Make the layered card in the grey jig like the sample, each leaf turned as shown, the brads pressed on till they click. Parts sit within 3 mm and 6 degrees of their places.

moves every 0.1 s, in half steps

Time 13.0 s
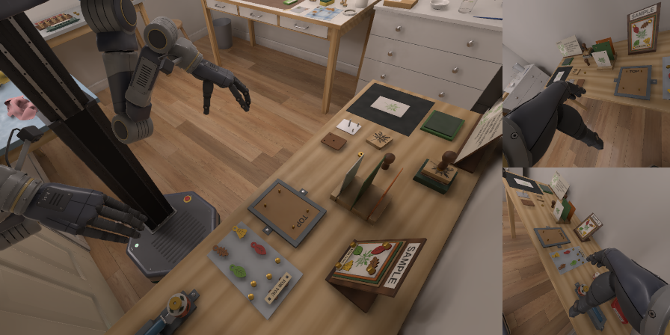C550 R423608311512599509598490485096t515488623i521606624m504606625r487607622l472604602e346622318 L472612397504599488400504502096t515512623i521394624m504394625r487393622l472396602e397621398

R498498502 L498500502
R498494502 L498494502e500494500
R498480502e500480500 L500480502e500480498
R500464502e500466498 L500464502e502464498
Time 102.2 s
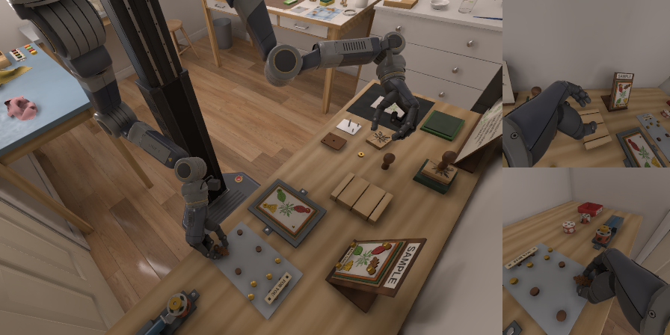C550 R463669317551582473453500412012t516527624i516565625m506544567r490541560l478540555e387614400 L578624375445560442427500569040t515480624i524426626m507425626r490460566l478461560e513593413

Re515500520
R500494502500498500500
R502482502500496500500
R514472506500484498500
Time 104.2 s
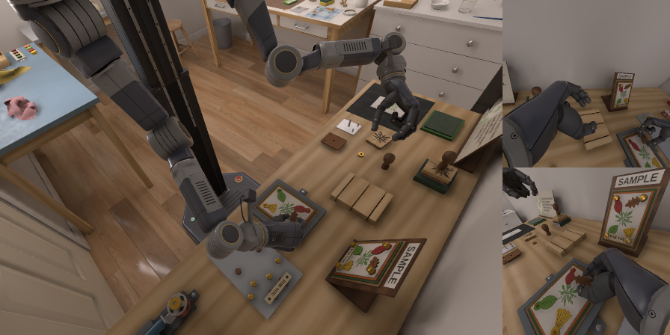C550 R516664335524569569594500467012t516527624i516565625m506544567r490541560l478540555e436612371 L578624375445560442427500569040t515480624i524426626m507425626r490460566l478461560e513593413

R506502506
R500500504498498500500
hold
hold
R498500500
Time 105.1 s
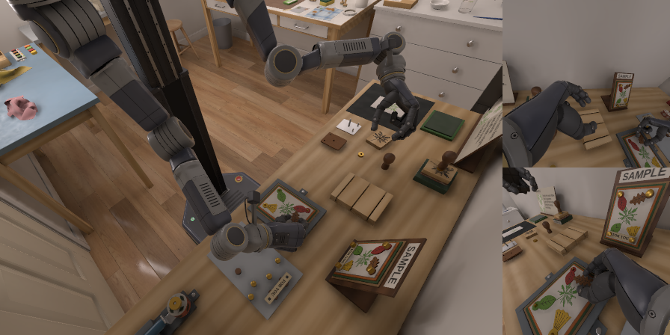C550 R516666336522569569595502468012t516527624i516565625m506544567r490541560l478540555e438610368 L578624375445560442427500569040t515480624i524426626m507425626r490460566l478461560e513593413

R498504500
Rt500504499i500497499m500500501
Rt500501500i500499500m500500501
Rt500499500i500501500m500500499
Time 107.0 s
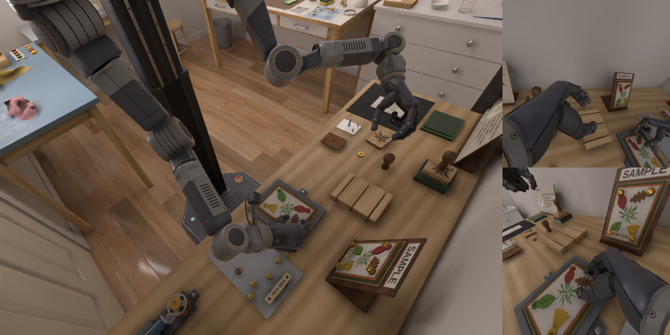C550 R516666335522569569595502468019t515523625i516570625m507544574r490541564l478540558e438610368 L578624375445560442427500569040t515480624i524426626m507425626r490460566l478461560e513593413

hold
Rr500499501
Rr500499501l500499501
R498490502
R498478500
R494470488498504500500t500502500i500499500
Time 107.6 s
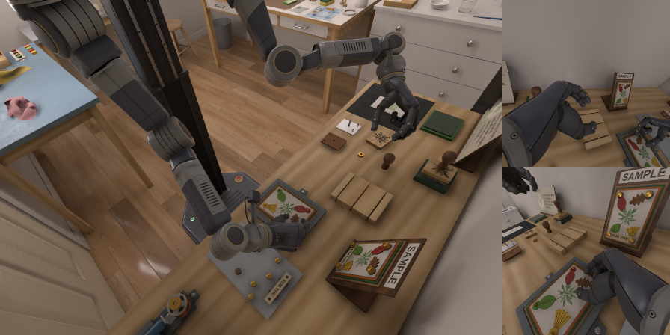C550 R516664335522569569594502467019t515523625i516570625m507544574r490540566l478539559e438610369 L578624375445560442427500569040t515480624i524426626m507425626r490460566l478461560e513593413

R483470464496510500500t500506499i500495499m500500499r500501498l501500498
R474476443494516502500t500502500i500499500m500500501r500501500l501500500
R470484425492520502500t500505499i500496499m500500499r500500499l500500499
R466492415490522502500t499500500i499500500m500500501r500500501l500500501
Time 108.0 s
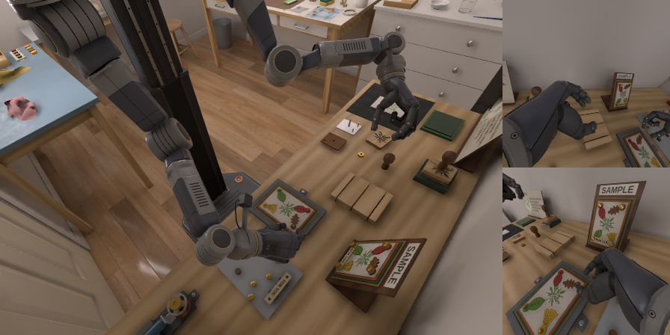C550 R511659323528573563590502457014t515527624i516568625m507543574r490541565l479539559e436611368 L578624375445560442427500569040t515480624i524426626m507425626r490460566l478461560e513593413

R466494413490522504500t500503500i500498500m499500500r500499500
R466496413490522504500t500503500i500497500m500500498r500500498l500501498
R466498415490524504500t500501500i500499500m500500501r500500501l501500500
R468504421490522504500t500497500i500501500r500500501l500500501
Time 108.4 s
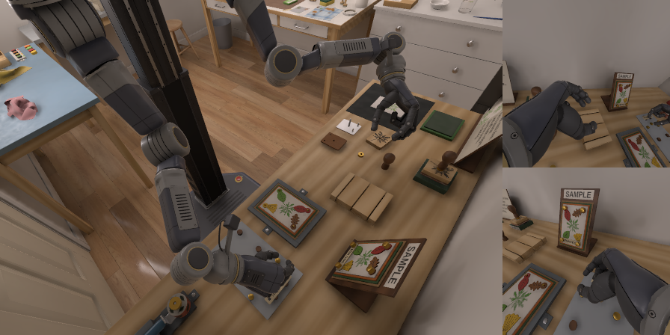C550 R504659303536578551581501442010t515530624i516565625m506543573r490540565l479540558e436609362 L578624375445560442427500569040t515480624i524426626m507425626r490460566l478461560e513593413

R472516429490520504500
R478522445492516504500
R485518464496510504500
R491510482498504502500i499500500
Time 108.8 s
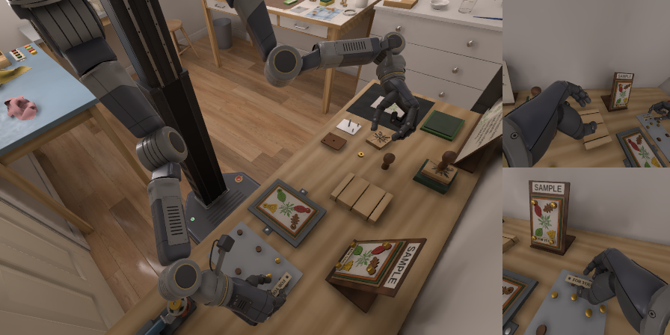C550 R499663290539581543574500432014t515526624i516567625m506543574r490540566l478539560e436607356 L578624375445560442427500569040t515480624i524426626m507425626r490460566l478461560e513593413

R496504494498502500500
hold
R498500502
hold
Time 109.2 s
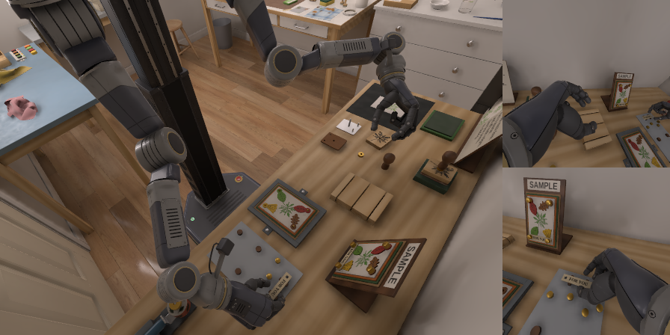C550 R499664289539582542573500432014t515526624i515567625m506543574r490540566l478539560e436607356 L578624375445560442427500569040t515480624i524426626m507425626r490460566l478461560e513593413

hold
R504510508
R510520514498500500500
R512522514
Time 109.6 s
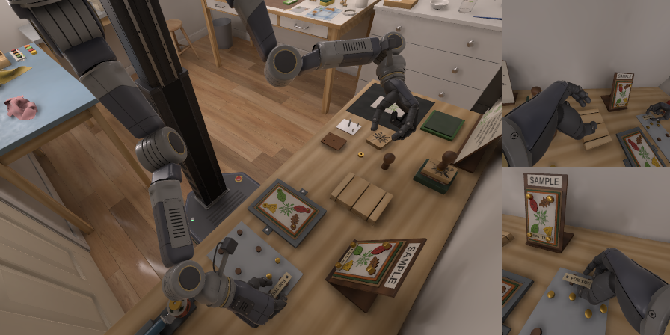C550 R500667290539582542573500432014t515526624i515567625m506543574r490540566l478539560e436607356 L578624375445560442427500569040t515480624i524426626m507425626r490460566l478461560e513593413

R508520514
R504510508
hold
hold
Rt499503500i500497500
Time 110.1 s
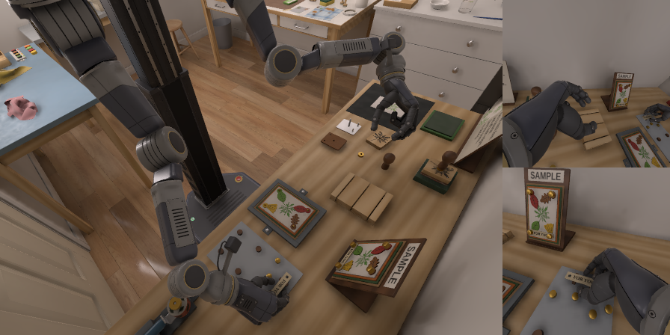C550 R501669292539582542573500432014t516527624i515567625m506543574r490540566l478539560e436607356 L578624375445560442427500569040t515480624i524426626m507425626r490460566l478461560e513593413

Ri500496500
Rt499504500
Rt499504500i500496500
Rt499504500i500496500
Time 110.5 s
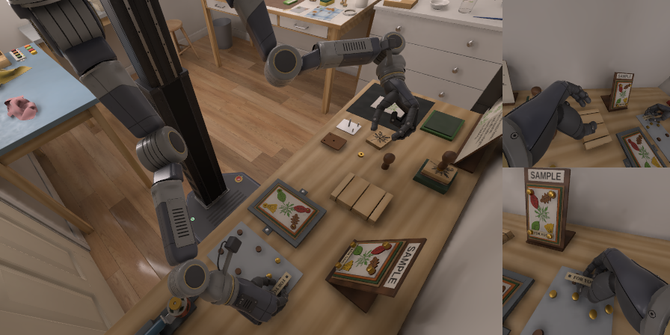C550 R501669292539582542573500432008t516530624i515562625m506543574r490540566l478539560e436607356 L578624375445560442427500569040t515480624i524426626m507425626r490460566l478461560e513593413

Rt499504500i500496500
Rt499504500i501496500
Rt499504499i500497499m500500499
Rt500506498i501495498m500500497r500500497l501500497
hold
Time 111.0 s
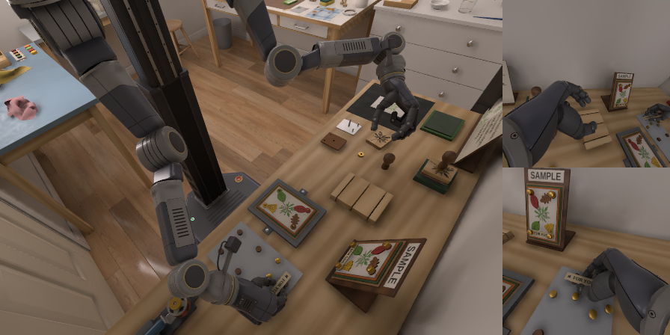C550 R501669292539582542573500432007t516531625i516560625m506543573r490540565l478539559e436607356 L578624375445560442427500569040t515480624i524426626m507425626r490460566l478461560e513593413

Rt499507498i501494498m500500497r500500497
Ri501494499m500500497r500500497l500500498
Rm500500497l500500498
R500498502
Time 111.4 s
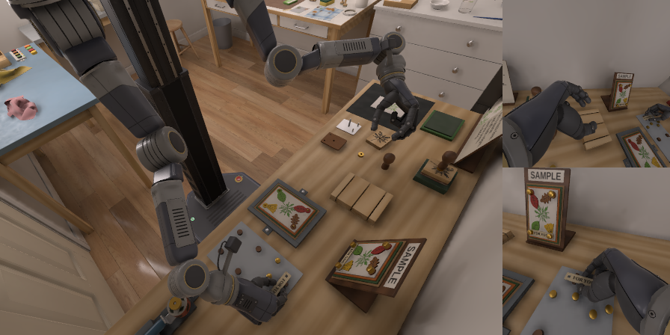C550 R502669292539582542573500432006t516531624i516560625m507544569r490540561l479539555e436607356 L578624375445560442427500569040t515480624i524426626m507425626r490460566l478461560e513593413

R500488502m500500497r500501498l500501498
R498476508t500505499i500496499l500501499
R497470528500500500500m500500499r500501499
R495472552r500501500
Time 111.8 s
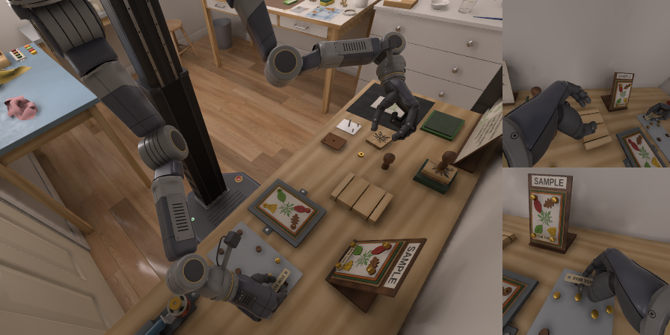C550 R502665294539582542573500432006t515531624i515560626m507544567r490541559l478540554e436609361 L578624375445560442427500569040t515480624i524426626m507425626r490460566l478461560e513593413

R496474576m500500501
R495478592
R495488600
R495496600
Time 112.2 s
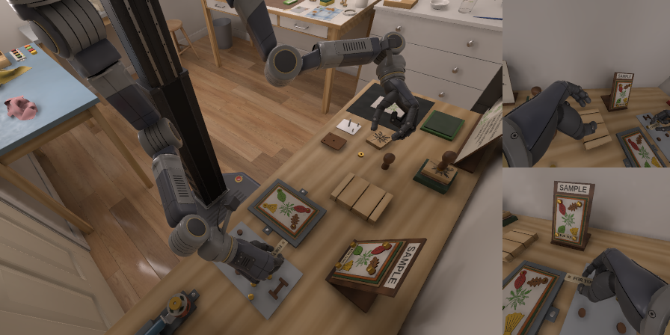C550 R501661313539582541573500432006t515531624i515561626m507544568r490541560l478540554e425616377 L578624376445560442427500569040t515480624i524426626m507425626r490460566l478461560e513593413

R495498600t501506499i501494498
R495498600t501507499m500500499
R495500602
R495502600500498500500
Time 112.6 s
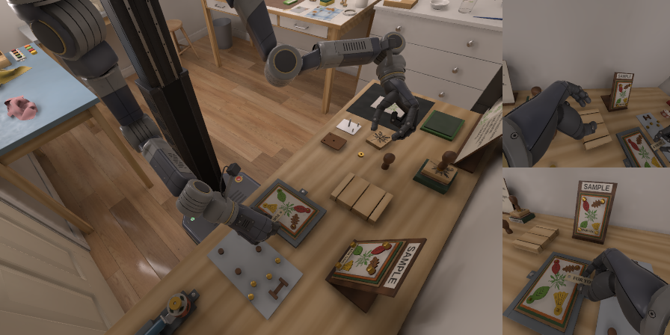C550 R501661336539582541573500432006t516531625i516560625m507544567r490541560l478540554e406619387 L578624375445560442427500569040t515480624i524426626m507425626r490460566l478461560e513593413

R495508594r500500499
R496514584
R498514560t501506498
R497510536t501505499i500495499r500500501
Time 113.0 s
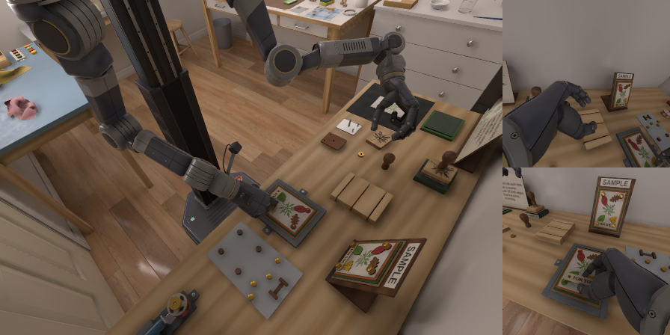C550 R500663354539582541573500432006t516532625i516560625m507544567r490541559l478540554e393617388 L578624375445560442427500569040t515480624i524426626m507425626r490460566l478461560e513593413

R499506518m500500501
R498502510i501495499
R498500504
hold
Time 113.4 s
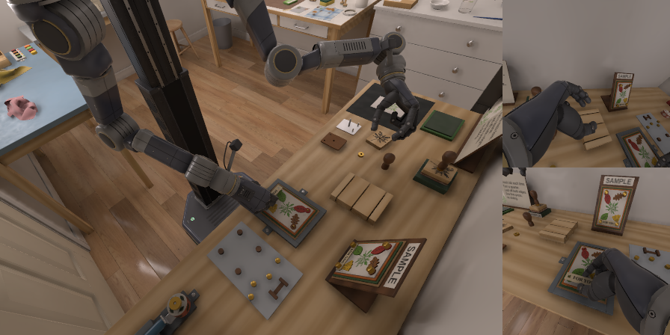C550 R500664356539582542573500432006t516532625i516561626m507544568r490541560l478540554e391617388 L578624375445560442427500569040t515480624i524426626m507425626r490460566l478461560e513593413

hold
R498504502500502496500
R498508502498502494500
R498508502498502496500
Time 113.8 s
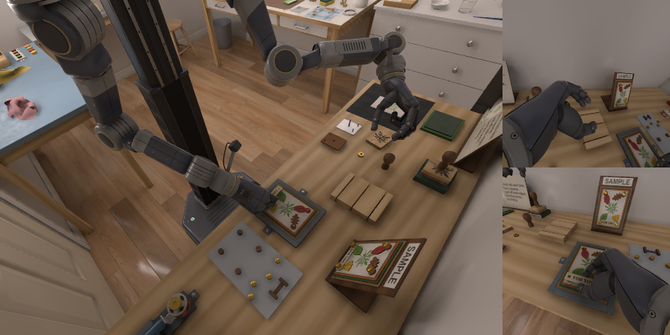C550 R500665356541582541573498431006t516532625i516561626m507544568r490541560l478540554e390617388 L578624375445560442427500569040t515480624i524426626m507425626r490460566l478461560e513593413

R500506502
hold
Rt500504499i500496499l500500501
Rt500501500i500499500l500500501
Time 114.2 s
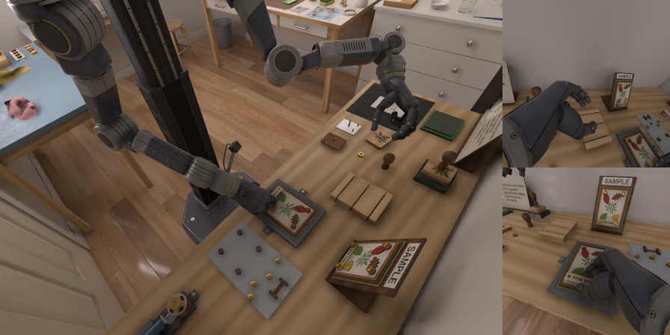C550 R501666356542581540572497431006t516532625i516561626m507544568r490541560l478540554e390617388 L578624375445560442427500569040t515480624i524426626m507425626r490460566l478461560e513593413

Rt500499500i500501500l500500499
Rt500498500i500502500l500500499
Rt500497500i500503500
Rt500496500i500504500
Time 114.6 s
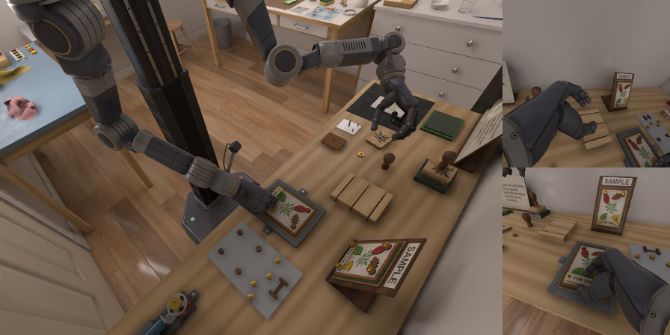C550 R501666356542581540572497431009t516529625i516563626m507544568r490541560l478540554e390617388 L578624375445560442427500569040t515480624i524426626m507425626r490460566l478461560e513593413

Ri500504500m500500502r500500502l501499502
Rt499499499m500499503r500500503l501498503
Ri499501499m500499504
Rr500500502l500500502
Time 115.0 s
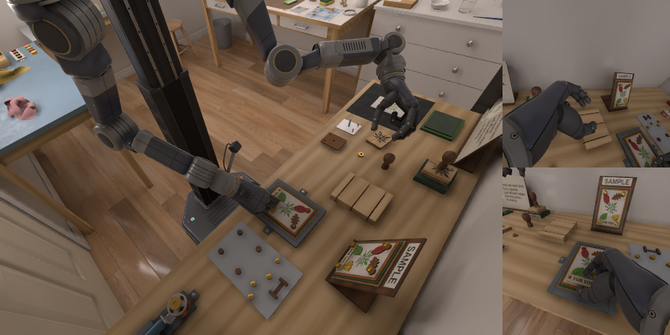C550 R501666356542581540572497431013t515527624i515567625m507543572r490541563l479538557e390617388 L578624375445560442427500569040t515480624i524426626m507425626r490460566l478461560e513593413

Rm499500502r500500502l500500502
Rm499501502
Rr500500502l500500502
Ri500499500r500499501
Ri500499500m500500501
R498496500r500499501
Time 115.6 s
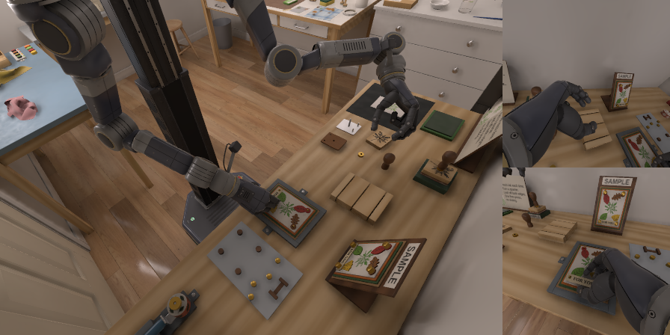C550 R501666356542581540572497431013t515527624i515567625m506543574r490540565l478539560e390617388 L578624375445560442427500569040t515480624i524426626m507425626r490460566l478461560e513593413

R498484500
R498472496498496502500
R501462482486482508500
R505458464474468515500
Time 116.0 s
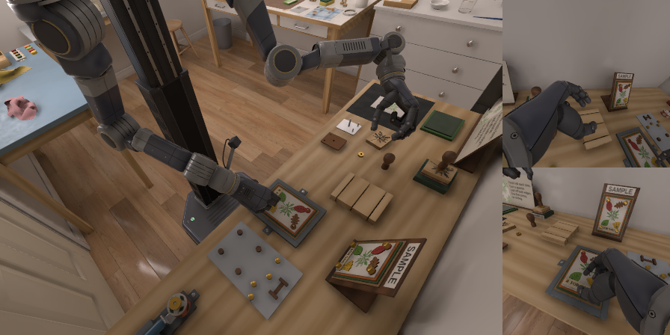C550 R501660353534586538579496438013t515527624i515567625m506543574r491540566l478539560e392617388 L578624375445560442427500569040t515480624i524426626m507425626r490460566l478461560e513593413

R507460456469460521500
R505466454469458521500
R503474464474468517500
R501484478484480510500
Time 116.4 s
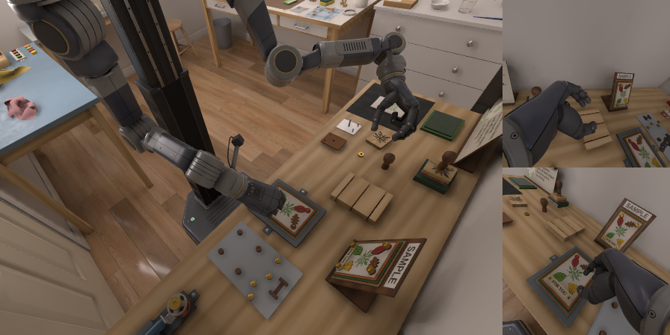C550 R501654344513596525593497462013t515527624i515567625m506543574r491540566l478539560e408619386 L578624375445560442427500569040t515480624i524426626m507425626r490460566l478461560e513593413

R498490490492490504500
hold
hold
R500500502500500500500
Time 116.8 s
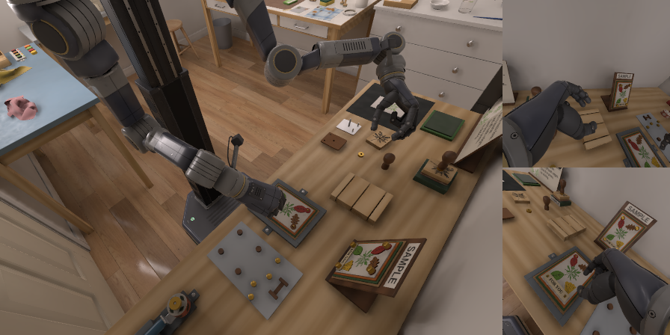C550 R501653343511596524594498465013t515527624i515567625m506543574r491540566l478539560e410619386 L578624375445560442427500569040t515480624i524426626m507425626r490460566l478461560e513593413

hold
Rt500496501i500505501
Rt500484502i499518502
Rt500471501i500530500
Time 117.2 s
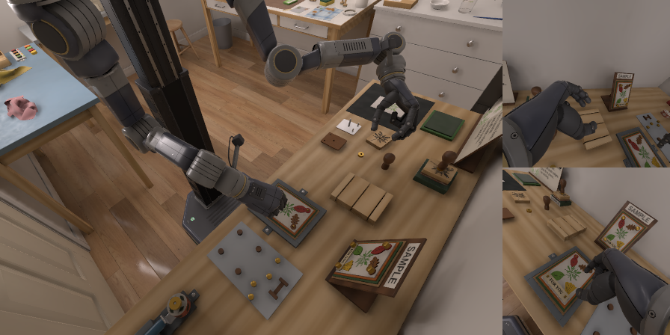C550 R501653343511597524594498465030t515517626i514579627m506543574r491540566l478539560e411619386 L578624375445560442427500569040t515480624i524426626m507425626r490460566l478461560e513593413

Rt500468498i500531497
Rt500477497
hold
hold
Ri500501500
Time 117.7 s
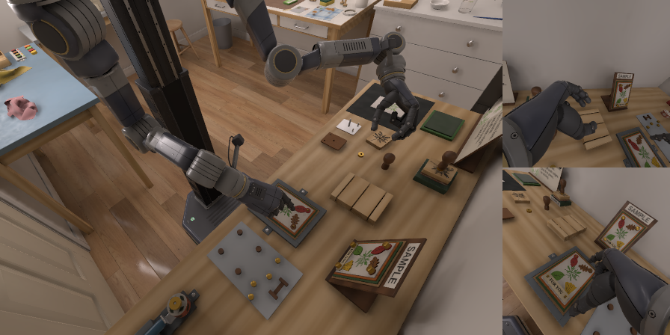C550 R501653343511596524594498465071t515488623i515605624m506543574r491540566l478539560e411619386 L578624375445560442427500569040t515480624i524426626m507425626r490460566l478461560e513593413

hold
hold
R498502494494494500500t500503501i500496501
R500504486488488500500t500511501i500489501
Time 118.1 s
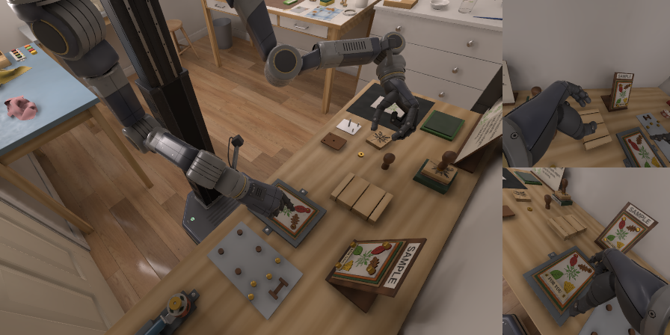C550 R501653342510597521595497468068t515490624i515602625m506543574r491540566l478539560e411619386 L578624375445560442427500569040t515480624i524426626m507425626r490460566l478461560e513593413

R499508478480480503500t500511501i500488501
R499510470474472503500t500511499i500487494
R501512464468466503500t500509495i500487487
R501514462466464503500t500511489i501487484
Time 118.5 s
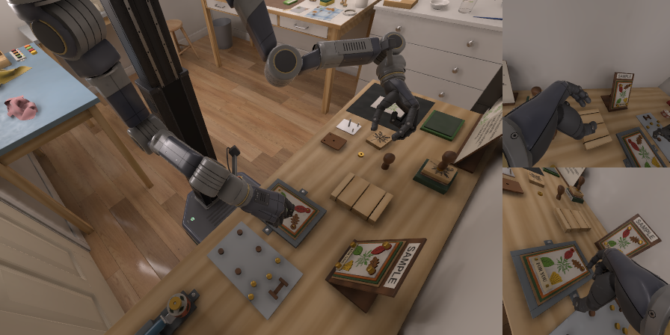C550 R501656334505600502599495491042t515506622i515582615m506543574r491540566l478539560e415618384 L578624375445560442427500569040t515480624i524426626m507425626r490460566l478461560e513593413

R499514462466464503500t501512484i502489489
R499514462466464501500t501510487i502490495
R499518462466464499500t501512493i501491499
R499520462466464497500t501510498
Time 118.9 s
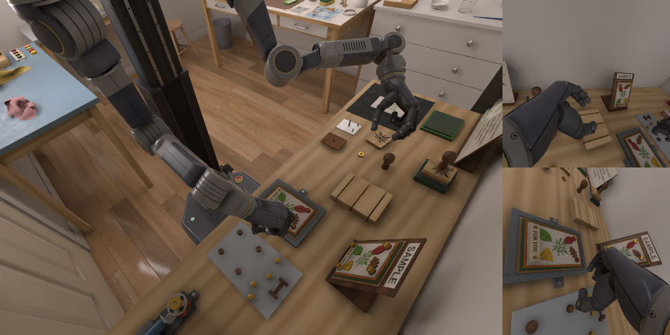C550 R501660324507597478598497519021t516521607i517569608m506543574r491540566l478539560e419618382 L578624375445560442427500569040t515480624i524426626m507425626r490460566l478461560e513593413

R497522460466464493500t501509499i500495500
R495524460468464491500t500498499i500498499m500500499r500500499l500500499
R495526464470466489500t499496500i500498500m500501500r499500500l501500500
R497522468472470489500t500501500m500500501
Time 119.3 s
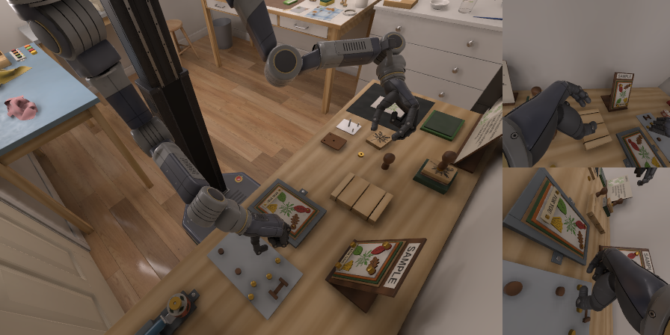C550 R501666315522589459589499545018t516522606i517566608m506544574r490540566l479539559e419618380 L578624375445560442427500569040t515480624i524426626m507425626r490460566l478461560e513593413

R497516476480478493500t501503500m500500501
R498510484488486494500t501505500
Rt500501499i500498499m500500499
R498500498496498500500t500502499i501496499m500500497r500500497l500501498
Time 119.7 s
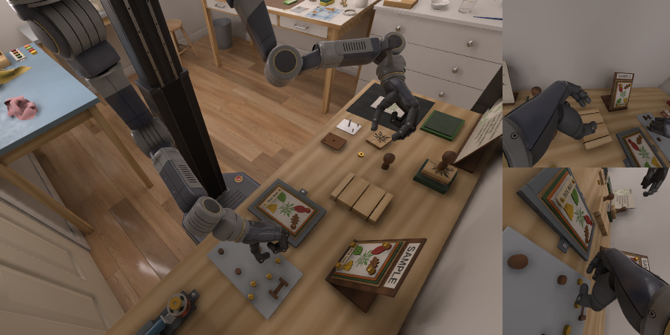C550 R501667312528584454585500552013t517527606i517565607m506543574r490540566l479539559e420618379 L578624375445560442427500569040t515480624i524426626m507425626r490460566l478461560e513593413

R498500500498498500500t500499500i500499500m500501500r501500500l500501500
Rt500502499i500498499m500500499r500501499l500500499
Rt500501501i499502501m500500502r500500501l500500501
hold
Rr500500501
hold
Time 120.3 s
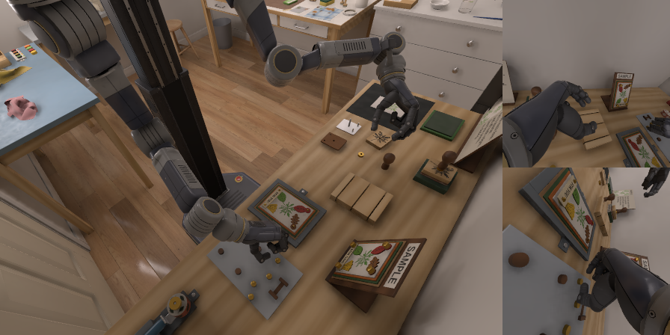C550 R501668311529584454585500553011t517528607i517566608m506543574r490540566l478539559e420617379 L578624375445560442427500569040t515480624i524426626m507425626r490460566l478461560e513593413

R500500500
R504508496
R506518490
R506522488e522496493
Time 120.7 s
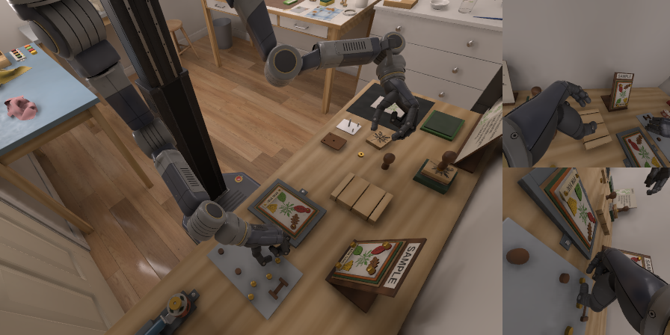C550 R502670310529584454585500553012t517528607i517566608m506543574r490540566l478539559e421617378 L578624375445560442427500569040t515480624i524426626m507425626r490460566l478461560e513593413

R506520490500502498500e520496495
hold
R500502500
hold
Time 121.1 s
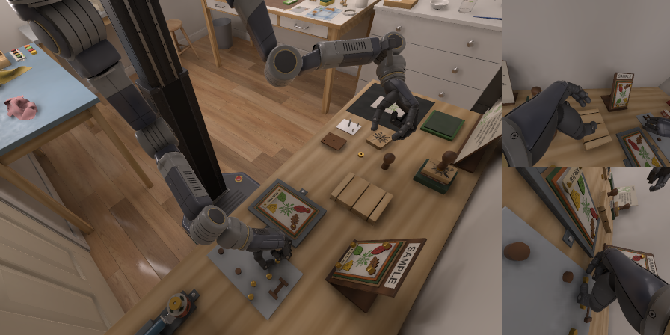C550 R503673309529584454585499553011t517528607i517565608m506543574r490540566l478539559e424617377 L578624375445560442427500569040t515480624i524426626m507425626r490460566l478461560e513593413

Rt501504500i501495500
Rt501505500
Rt500505500i501494500
Ri501494500
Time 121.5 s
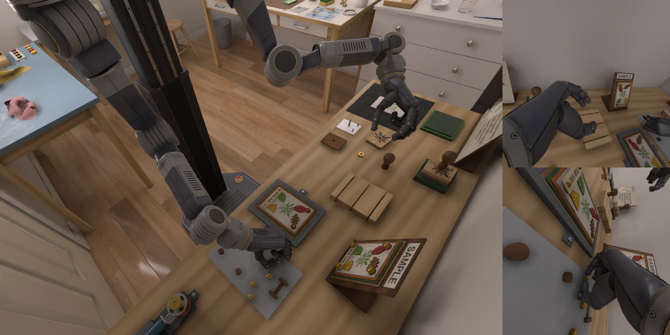C550 R503673309529584454585499552004t518533607i518560608m506543574r490540566l478539559e424617377 L578624375445560442427500569040t515480624i524426626m507425626r490460566l478461560e513593413

Ri501495500
Rt500501500i500494500
Rt500500498i500498498m500500499
R498500500t501504496i501496496m500500497r500500497l501500498
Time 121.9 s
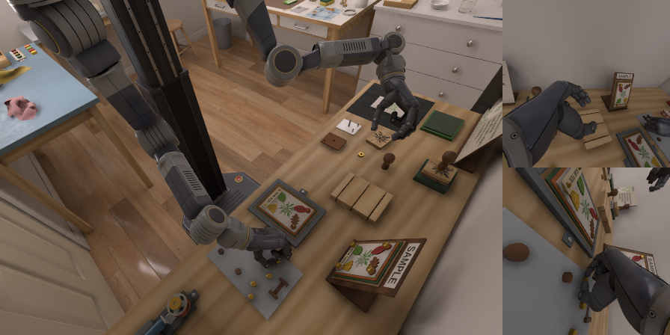C550 R503673309529584454585500553003t517532607i518557608m506543574r490540566l478539559e424617377 L578624375445560442427500569040t515480624i524426626m507425626r490460566l478461560e513593413

Rt501506496i501495496
Rt500503498i500497498m500500497r500500497l501500497
Rt500501499i500497499m500500497r500500497
Rm500500497r500500497l500500498
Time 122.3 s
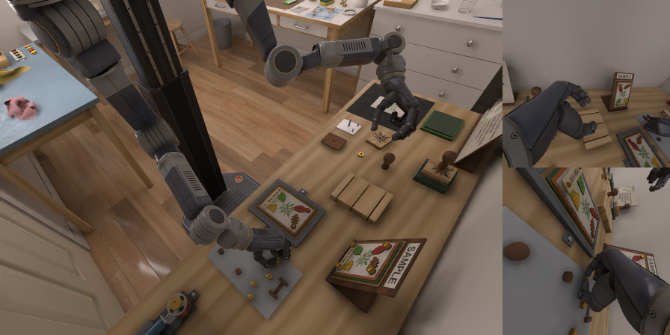C550 R503673309529584454585500552003t518533606i518558608m506544570r490540562l479540556e424617377 L578624375445560442427500569040t515480624i524426626m507425626r490460566l478461560e513593413

Rm500500497r500500497l500500498
R498496502m500500497r500501498l500500498
R498486502
R502474506m500501498r500501499l500501499
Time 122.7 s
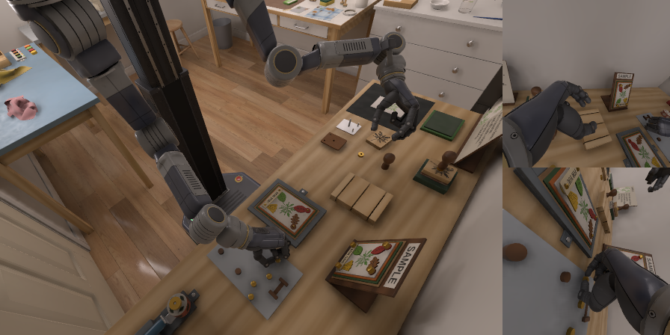C550 R503671309529584454585500552003t518533606i518558608m506544566r490541559l479540554e424617377 L578624375445560442427500569040t515480624i524426626m507425626r490460566l478461560e513593413

R513466522
R525464541
R538470563r500501499l500501499
R548478577
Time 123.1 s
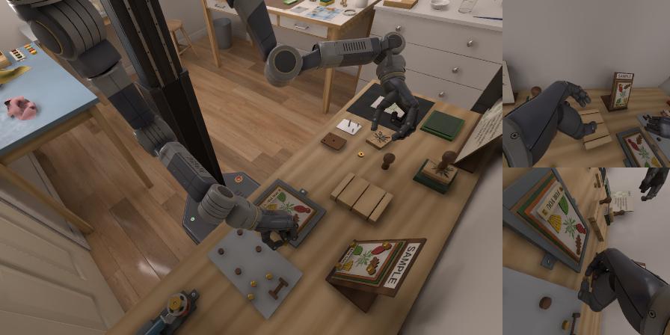C550 R511664320529584454585500552003t518533606i518558608m506545565r490542558l478541553e421617380 L578624375445560442427500569040t515480624i524426626m507425626r490460566l478461560e513593413

R554488584
R556496586
R552504583
R546510575
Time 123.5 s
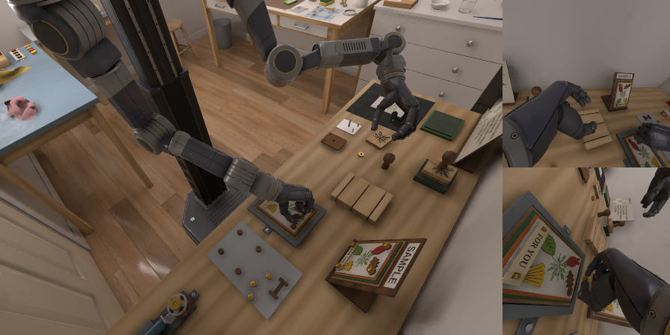C550 R523664338529584454585500552003t518533606i518558608m506545565r490542558l478541553e420618383 L578624375445560442427500569040t515480624i524426626m507425626r490460566l478461560e513593413

R534512555
R519512531
R506508516
R500502506
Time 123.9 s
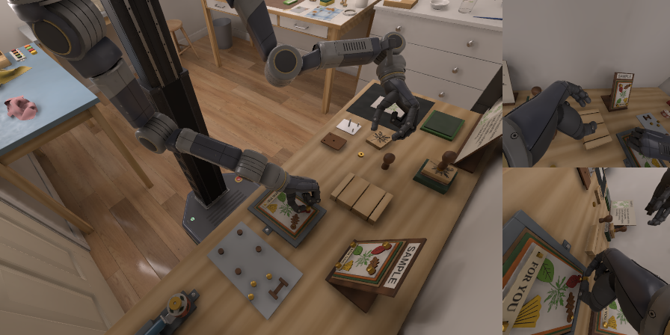C550 R527666344529584454585500552003t518533606i518558608m506545565r490542558l478541553e422617383 L578624375445560442427500569040t515480624i524426626m507425626r490460566l478461560e513593413

R498500502
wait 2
R498502500t499501499i501496497
R496506500
R496508500498502498500
